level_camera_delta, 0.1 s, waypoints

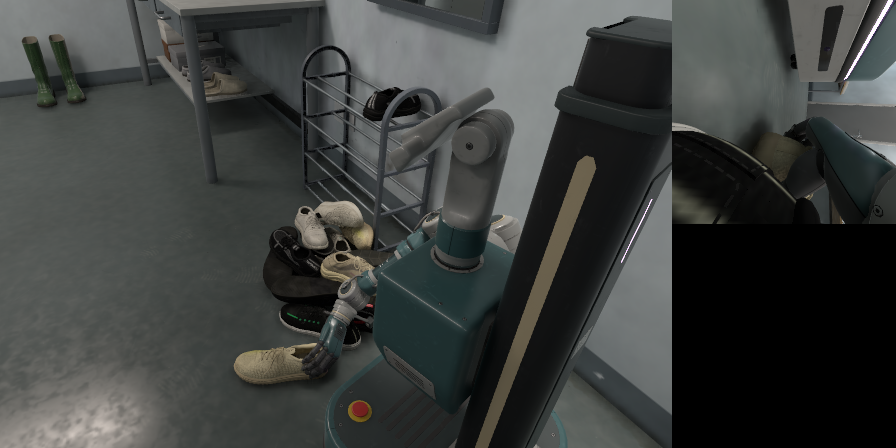R -47 1023 808, -73 66 -17, 14 -9 -99, 68, tips 20 -1 125, 21 83 128, 4 81 126, -14 80 123, -28 75 109. Base. Camera 1057, 1 57 82, 100 -2 0

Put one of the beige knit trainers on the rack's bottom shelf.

R501503504501501500485t501535499i499482498m501483495r501483497l502494499 B500500500
